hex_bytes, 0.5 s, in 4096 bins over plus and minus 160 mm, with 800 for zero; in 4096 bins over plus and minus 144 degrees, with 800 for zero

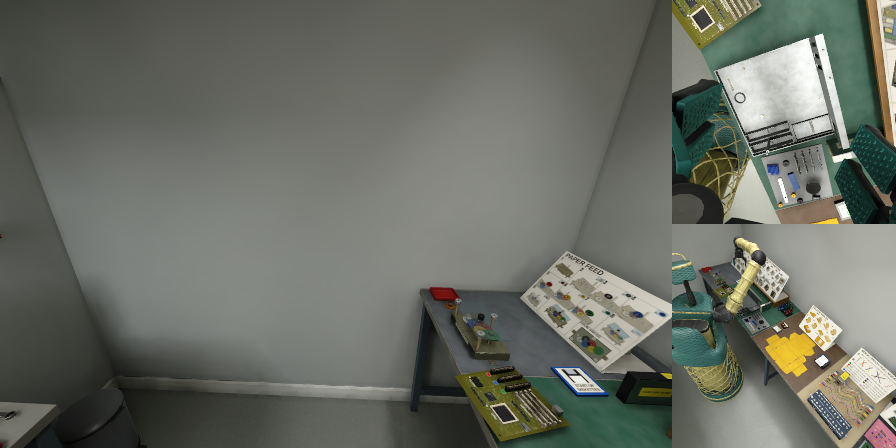R 640 283 293, 0 100 0, 79 0 -61, 98. Base. Head 37 19. Camera 754, 0 32 95, 100 0 0

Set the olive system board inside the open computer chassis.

A0D501B7F8007FD884827800800800800800
